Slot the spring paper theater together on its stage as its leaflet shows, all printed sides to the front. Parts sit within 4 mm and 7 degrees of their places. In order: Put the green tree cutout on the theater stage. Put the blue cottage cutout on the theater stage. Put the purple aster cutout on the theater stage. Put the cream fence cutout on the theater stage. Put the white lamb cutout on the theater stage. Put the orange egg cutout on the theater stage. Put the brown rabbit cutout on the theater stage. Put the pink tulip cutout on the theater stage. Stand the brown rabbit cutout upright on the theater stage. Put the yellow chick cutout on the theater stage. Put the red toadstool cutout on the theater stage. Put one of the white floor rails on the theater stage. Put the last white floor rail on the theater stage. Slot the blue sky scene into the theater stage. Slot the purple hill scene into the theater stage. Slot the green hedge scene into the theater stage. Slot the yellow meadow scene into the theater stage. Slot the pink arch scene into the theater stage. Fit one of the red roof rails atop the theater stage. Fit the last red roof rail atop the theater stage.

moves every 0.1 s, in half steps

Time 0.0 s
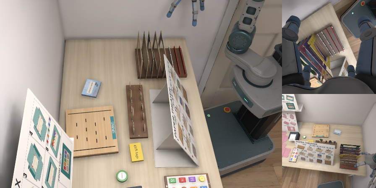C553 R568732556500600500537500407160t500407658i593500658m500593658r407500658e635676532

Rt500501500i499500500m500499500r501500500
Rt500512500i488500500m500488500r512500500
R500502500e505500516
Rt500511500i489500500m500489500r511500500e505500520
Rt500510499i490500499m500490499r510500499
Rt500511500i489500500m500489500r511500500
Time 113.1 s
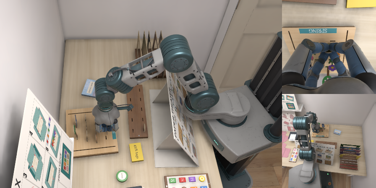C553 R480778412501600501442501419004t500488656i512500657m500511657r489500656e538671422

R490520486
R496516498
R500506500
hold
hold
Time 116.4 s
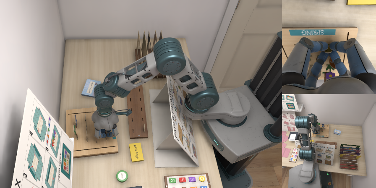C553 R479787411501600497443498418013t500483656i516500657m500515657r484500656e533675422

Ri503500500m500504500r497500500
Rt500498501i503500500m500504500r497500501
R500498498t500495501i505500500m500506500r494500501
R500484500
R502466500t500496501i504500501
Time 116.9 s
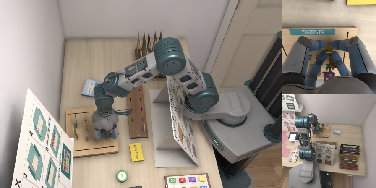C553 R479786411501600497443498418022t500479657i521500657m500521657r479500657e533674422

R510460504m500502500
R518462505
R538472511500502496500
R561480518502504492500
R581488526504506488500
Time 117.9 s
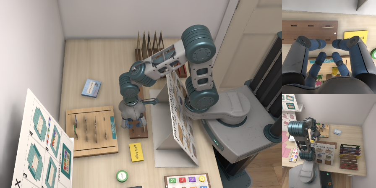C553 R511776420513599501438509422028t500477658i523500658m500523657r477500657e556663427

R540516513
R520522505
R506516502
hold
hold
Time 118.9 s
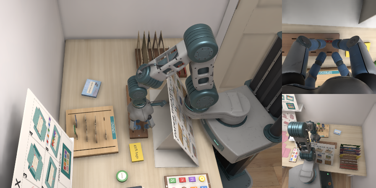C553 R519783422514599502438510422028t500477658i523500658m500523657r477500657e556663427

R514522502
R506518500
R502518500t500505500i495500500m500496500r504500500
R502514500r505500500
R500508500t500505500i494500500
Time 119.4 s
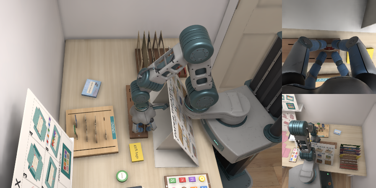C553 R521788422514599501438510422022t500480658i520500658m500521657r479500657e553664426

Rt500505500i494500500m500496500r505500500
Rt500505500i494500500m500496500r505500500
R500500500t500505500i494500500m500496500r505500500
Rt500506500i494500500m500496500r505500500
Rt500506500i494500500m500496501r505500500
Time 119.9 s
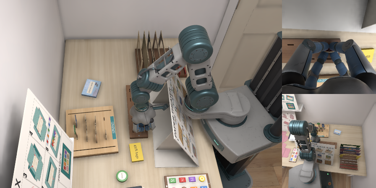C553 R521788422514599501438510422011t500487658i513500658m500516657r485500658e552664426

Rt500501499i498500499m500499500r501500499
Rt500506496i491500495m500492496r509500495
Rt500511493i483500489m500484490r517500490
Rt500515491i477500485m500478487r523500486
Rm500481488
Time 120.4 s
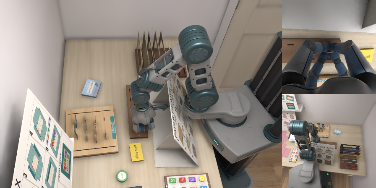C553 R521788422514599501438510422005t500489657i510500657m500513656r488500657e552664426

Rr521500487
hold
R500490500m500482489
R500476500
R488472502
R472474507
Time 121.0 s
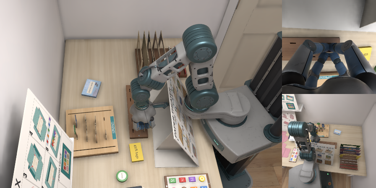C553 R520784422514599501438510422004t500489657i510500657m500513656r488500657e556663427

R450478511500500502500
R432482516500498504500
R419486520498496508500
R409486525498494510500
R405486527498494512500
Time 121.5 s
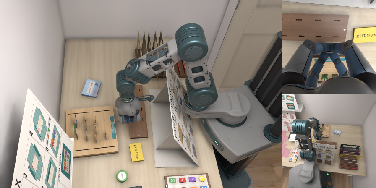C553 R504780426510600501439507421004t500489657i510500657m500513656r488500657e549665430

R405486525498494512500
R411490523498496510500
R421494520500496508500
R434500518
R450506513
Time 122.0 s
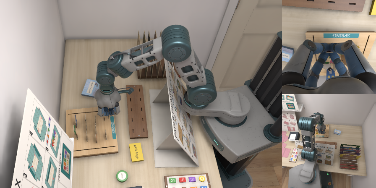C553 R479777433502600501443502418004t500489657i510500657m500513656r488500657e537671433

R470514507
R486520502
R496514500
R500506500
hold
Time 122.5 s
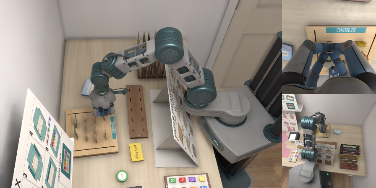C553 R475781434502600501442502418004t500489657i510500657m500513656r488500657e533674433

hold
hold
R500504500
R502508502
R502510502
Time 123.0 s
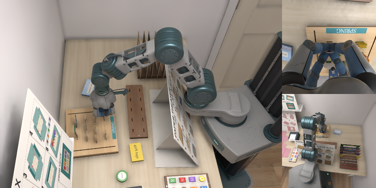C553 R475782434502600501442501418004t500489657i510500657m500513656r488500657e533674434

R500510500i478499486r520499488
R500510500i478499486r520499488
R500508500i478499486r520499488
R500506500i478499486r521499488
R500504500i478499486r521499488
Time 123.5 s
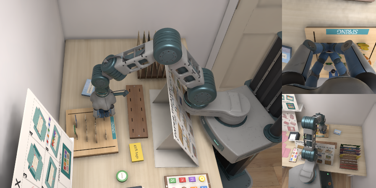C553 R475784434502600501442501418004t500489657i510500657m500513656r488500657e532675434

R500504500i478499486r521499488
R500506500i478499486r520498488
R500506500i478498485r520498487
R500506500i478498485r521498487
R500506500t500513493i478498486m500483490r521498488
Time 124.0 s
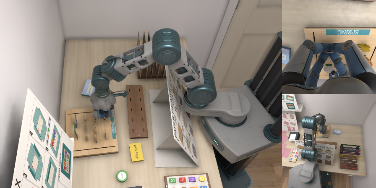C553 R475786434502600501442501418004t500489657i510500657m500513656r488500657e531675434

R500508500i478498486r520498488
R500508500i478498486r520498488
R500508500i478498486r521498487
R500506500i478498486r521498487
Ri478498486r521498487
Ri478498486r520498488
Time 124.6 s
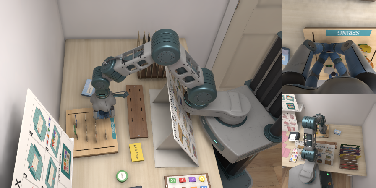C553 R475787434501600501442501418004t500489657i510500657m500513656r488500657e530676434

R500500500i478498486r520498488
Ri478498486r520498488
Ri478498486r521498487
Ri478498486r521498487
Ri478498486r521498487
Ri478498486r520498487
Rt500507496i487499493m500490495r512499494
R500498500t500501500i499500500m500499500r501500500
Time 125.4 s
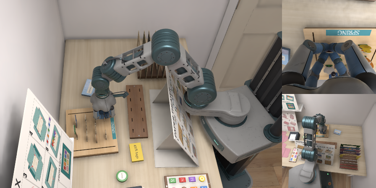C553 R475787434502600501442501418005t500489657i511500657m500513656r488500657e530676434

R500496500t500498500i502500500m500502500r498500500
Rt500496500i504500500m500504500r496500500
Rt500494499i507500499m500506499r494500499
Rt500493500i507500499m500507500r494500500
Rt500495500m500505501r496500500
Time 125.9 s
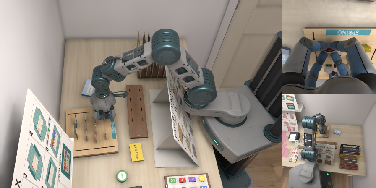C553 R475786434502600501442501418017t500482657i517500657m500519656r482500657e531676434

Ri502500500m500501501r499500500
Rt500500501m500499501
R502492500t500499500i501500500m500499500r499500500
R502474500
R504460506i501500500
R513456520
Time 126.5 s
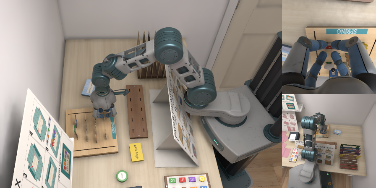C553 R476781434501600501442501418022t500479657i520500657m500520657r479500657e533674434

R525458541500500502500
R540458563498500502500
R550456577
R556456584500502500500
R558458584500502500500
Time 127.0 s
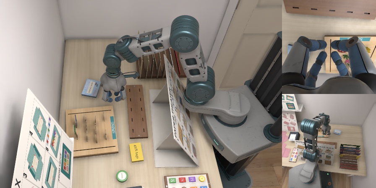C553 R486770451500600500442500418022t500479657i520500657m500520657r479500657e547666442

R560460586500502500500
R560462588500502498500
R562464588500502498500
R562468586500502498500
R565472588500504498500
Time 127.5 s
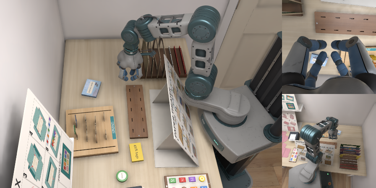C553 R503760474499600500441499419022t500479657i520500657m500520657r479500657e563662450

R568476588
R568480586
R572486584500502500500
R572490584
R576492584502504498500
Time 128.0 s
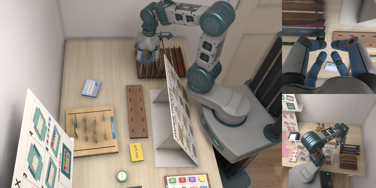C553 R522755497499600499439499421022t500479657i520500657m500520657r479500657e575661457

R578494582
R578500580500502500500
R580506580500502502500
R580514580500502506500
R578522576498502514500
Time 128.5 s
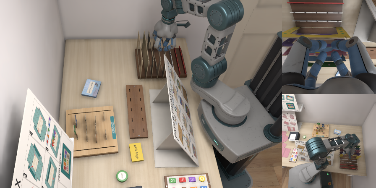C553 R543756518497600499438498422022t500479657i520500657m500520657r479500657e583661465

R574536574499502520500
R562552570499500524500
R546562557499500524500
R529566541499500518500
R515558524500500510500
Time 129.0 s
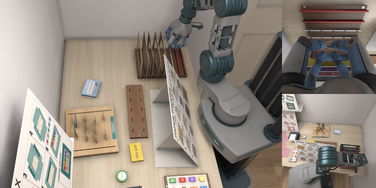C553 R557770535479598497439484422022t500479657i520500657m500520657r479500657e590662483

R504546510
R500530502
R500514500
hold
hold
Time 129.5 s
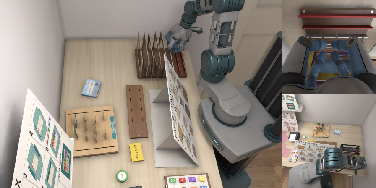C553 R558777536477597497439484422022t500479657i520500657m500520657r479500657e589664489

R500522500
R500542500500502500500
R500552500
R500548500
R500540500
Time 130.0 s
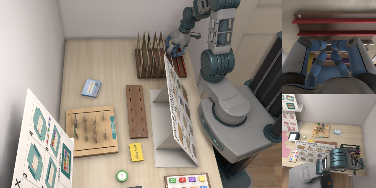C553 R558786536477597497439484423022t500479657i520500657m500520657r479500657e588667496

R500532500t500504500i496500500m500496500r504500500
R500520500
R500510500r504500500
Rt500504500i496500500m500496500r504500500
Rt500504500i496500500m500496500r504500500
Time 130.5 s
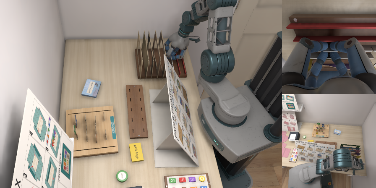C553 R558791536477597498439484423013t500484657i516500657m500516657r483500657e586669500

Rm500496500r504500500
Rt500499500i501500500m500498500r505500500
R500502500t500502499i496500498m500496498r504500498
Rt500508496i488500494m500488493r512500493
Rt500513493i480500489m500480488r518500488
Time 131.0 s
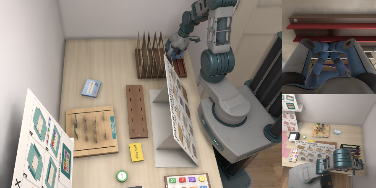C553 R558791536477597498439484423008t500486657i514500657m500513657r487500657e587669500

R500498500t500514492i479500487m500480487r520500487
R498484500t500512493i480500488m500481488r519500488
R498468498
R498446496
R494426494500500498500
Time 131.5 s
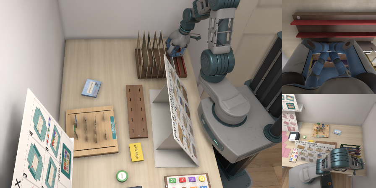C553 R558785536477597498438484423004t500488656i512500656m500511656r489500656e588666494

R488408488500500494500
R479398479500500490500
R469398469502502486500
R459402461501504482500
R445414452499510480500
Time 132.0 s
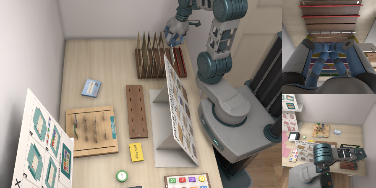C553 R552760530487599500436492424004t500488656i512500656m500511656r489500656e587661472

R436426444497518480500
R430442434498526484500
R426454426500530488500
R428468420500534492500
R430480416498536496500
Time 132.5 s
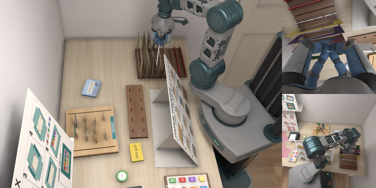C553 R534745512500600501419500441004t500488656i512500656m500511656r489500656e580661459

R436492414498538500500
R442498412500538500500
R445502409500538500500
R449506409498538500500
R453512409498538502500
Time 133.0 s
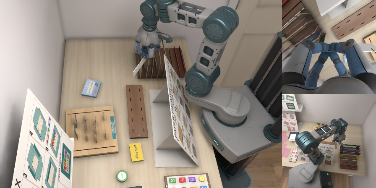C553 R518745489500600501404501473004t500488656i512500656m500511656r489500656e575661448

R455514407500538502500
R457516403500538500500
R459518401498538500500
R461520401498538500500i481499488m501482489r518499489
R461522399500536502500
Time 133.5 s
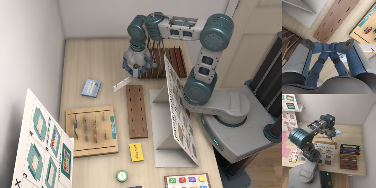C553 R508749466500600500400500505004t500488656i512500656m500511656r489500656e570661438

R459524397500536502500
R459526397498536500500
R459526399498534500500
R459526401500532502500i481499488m501482489r518499489
R459528401500528502500i481499488m501482489r518499489
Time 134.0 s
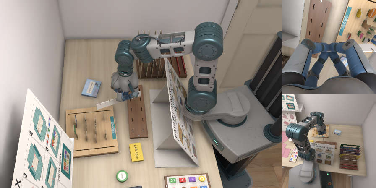C553 R496756436501600501408500539004t500488656i512500656m500511656r489500656e561662427

R459530401500526502500i481499488m501482489r518499489
R457534401500524502500i481499488m501482489r518499489
R455534403502522502500i481499488m501482489r518499489
R451540407504516502500i481499488m501482489r518499489
R448546413504512504500i481499488m501482489r518499489
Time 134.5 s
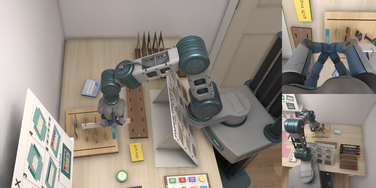C553 R484765410501600503418499557004t500488656i512500656m500511656r489500656e548667415

R446552425504506504500i481499488m502482489r518499489
R446556441506502504500i481499488m502482489r518499489
R455558461i481499488m502482489r518499489
R469556479i481499488m502482489r518499489
R484544492500498502500i480499488m502482489r518499489
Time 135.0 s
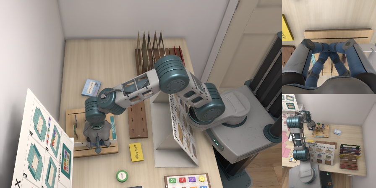C553 R472780396499600507420496560004t500488656i512500656m500511656r489500656e533678405

R494532500i480499488m502482489r518499489
R498516502i480499488m502482489r518499489
R500506502i481499488m502482489r518499489
R500500502i481499488m502482489r518499489
Ri480499488m502482489r518499489
Ri480499488m502482490r518499489
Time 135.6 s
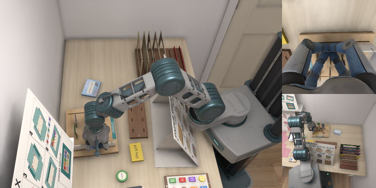C553 R471785396499600507420495559004t500488656i512500656m500511656r489500656e531680404

R504502502500498500500i480499488m502482490r518499489
R508506502500496500500i480499488m502482489r518498489
R510506502500496500500i480498488m502482489r518498489
R508506502500498498500i480498488m502482489r518498489
R506508502i480498488m502482489r518498489
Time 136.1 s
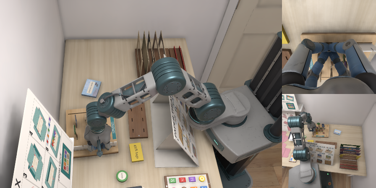C553 R473786396499600507418495557004t500488656i512500656m500511656r489500656e532679404

R502508502500500498500i480498488m502482489r518498489
R500506500t501511494i480498488m502482489r518498489
R494504500i480498488m502482489r518498489
R492504500i480498488m502482490r518498489
R492502500i480498488m502482490r518498489
